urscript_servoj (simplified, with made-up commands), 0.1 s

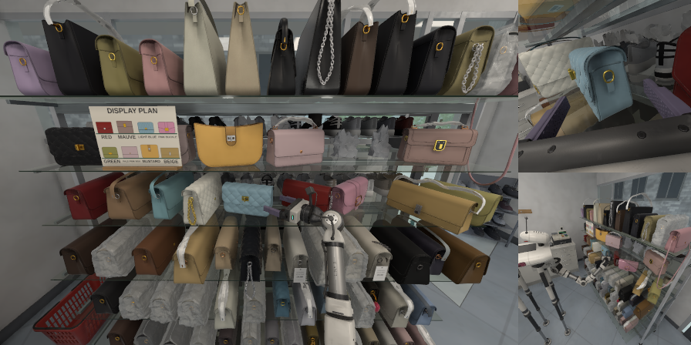R joints 38 52 -20 86 -88 71 -42, 895 -65 1172, 60 80 0, 80 -60 -1, 110. Torso joints 659. Base. Head 0 17. Camera 263 0 1496, 96 0 -29, 0 -100 0
servoj([0.6696, 0.9125, -0.3456, 1.4980, -1.5284, 1.2438, -0.7355])
rq_move(0)
set_torso([0.659])
set_base([0.000, 0.000, 0.0000])
set_head([-0.0005, 0.2992])

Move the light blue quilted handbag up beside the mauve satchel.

servoj([0.6670, 0.9139, -0.3465, 1.4961, -1.5323, 1.2386, -0.7340])
set_base([0.000, 0.000, 0.0001])
